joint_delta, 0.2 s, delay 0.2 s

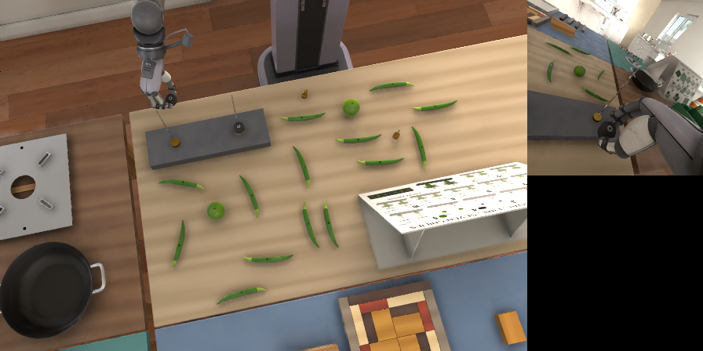R joints 121 123 77 116 -105 -70 33, 347 -477 134, 15 22 -96, 83 -56 0, 20, tips 12 21 104, 20 54 106, 5 53 105, -8 35 49. Torso joints 710. Base. Camera 902 -316 1109, -31 3 -95, 19 98 -3

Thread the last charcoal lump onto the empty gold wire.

R541297593256634382336485t502510498i499493498m500496499r500500500 B500500500
